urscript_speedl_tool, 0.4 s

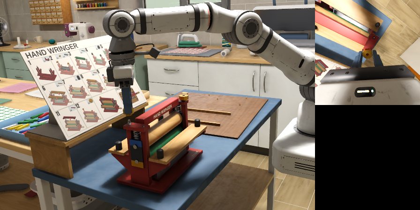R -99 285 899, 2 100 0, 4 0 -100, 31. Base. Camera 528, -2 30 95, 100 6 0

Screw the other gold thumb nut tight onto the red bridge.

speedl(in_tool([-0.001, 0.002, 0.010, 0.00, 0.00, 0.00]), a=5)
rq_move(198)
set_base([0.000, 0.000, 0.000])
